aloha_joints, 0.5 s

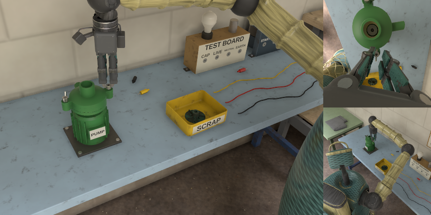R joints 110 11 92 83 -71 -98 -150, 723 158 986, 0 0 -100, 69 -73 0, 20. Torso joints 412. Camera 108 717 1519, 47 -63 -62, -78 -63 5
[1.924, 0.197, 1.604, 1.453, -1.240, -1.704, -2.616, 0.18, 0.412]

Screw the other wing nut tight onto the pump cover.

[1.896, 0.200, 1.613, 1.468, -1.267, -1.701, -2.799, 0.18, 0.413]
